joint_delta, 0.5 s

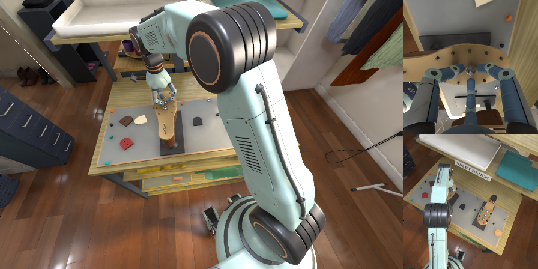R joints -14 29 76 -3 66 64, 550 134 194, 1 0 -100, 66 -75 1, 28, tips 0 -22 147, 19 11 146, -19 11 146. Torso joints 266. Base. Camera 37 181 661, 49 -22 -84, -41 -91 0

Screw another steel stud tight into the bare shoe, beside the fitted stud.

R500505505499491482498t500503500i498499500m502499500 B500500500
